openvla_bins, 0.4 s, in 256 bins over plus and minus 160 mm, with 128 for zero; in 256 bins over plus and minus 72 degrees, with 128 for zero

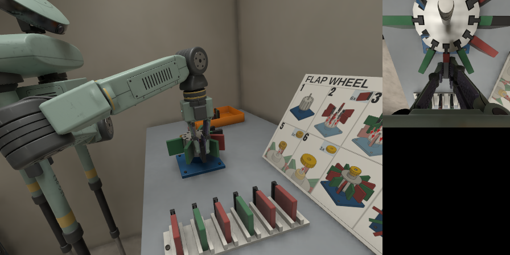R 31 58 554, 14 93 34, 97 -20 16, 11. Base. Camera 349, -14 -93 -34

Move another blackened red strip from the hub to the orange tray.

123 95 116 128 128 128 0 128 128 128
